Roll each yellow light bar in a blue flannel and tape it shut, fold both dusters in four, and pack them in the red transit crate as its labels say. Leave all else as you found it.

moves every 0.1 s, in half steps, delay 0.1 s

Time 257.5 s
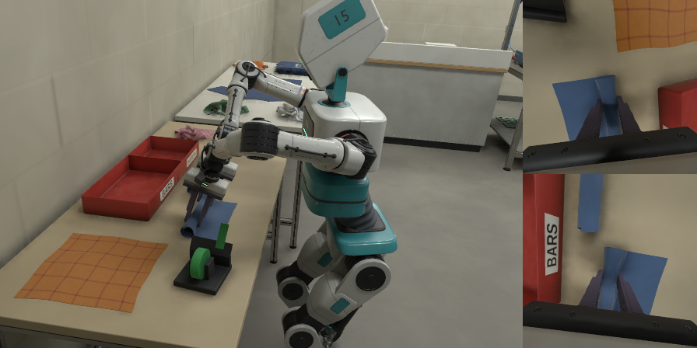C525 R458689593465593505592536485031e490588653 L453689558465593505408464515031e503591493

R494498502506500528500 L494498500504500528500
R494498502506500530500 L494498500504500530500
R494498502506500530500 L494498498504500530500
R494498500506500528505 L494498500504500528505
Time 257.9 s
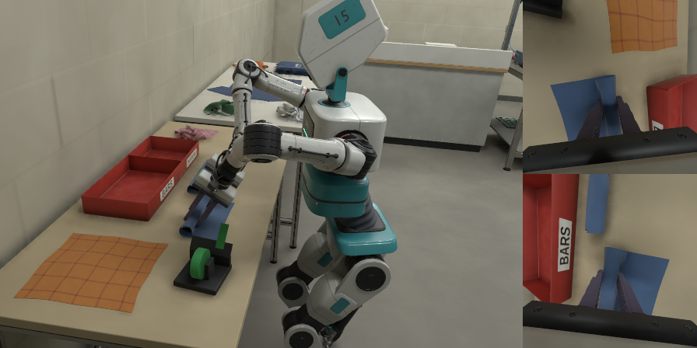C525 R457689593445583509582556487031e490587645 L452689558445583509418444513031e504595490

R496498502503500516500 L496498502503500518500
hold
hold
R502502500500500498503 L500500500500500498503
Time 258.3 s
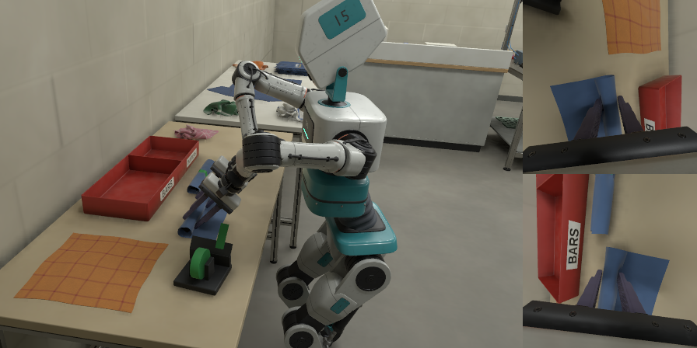C525 R457688593437577510576564488036e490587643 L451689559436576510425435512036e504597488

R508500498499500488500e502492508 L506500498497500488500e502492500
R514498497497502478504e503488524 L514498497495500478504e504490498
R516496497494500472500e502490536 L516494497494500472500e504482502
R518494499494500468504 L518494497496500468504e504472508
